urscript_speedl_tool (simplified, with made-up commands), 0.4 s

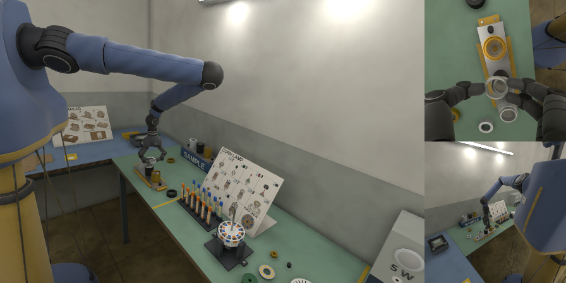R -307 618 1179, 0 100 0, -91 1 -41, 37, tips 0 -30 158, 15 29 160, -15 29 160. Base. Camera 730, 4 36 93, 100 -10 0

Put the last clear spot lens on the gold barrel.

speedl(in_tool([0.089, -0.011, 0.039, 0.01, 0.00, -0.10]), a=5)
rq_move(218)
set_thumb([0.000, 0.000, 0.000])
set_index([0.000, 0.000, 0.000])
set_middle([0.000, 0.000, 0.000])
set_base([0.000, 0.000, 0.000])
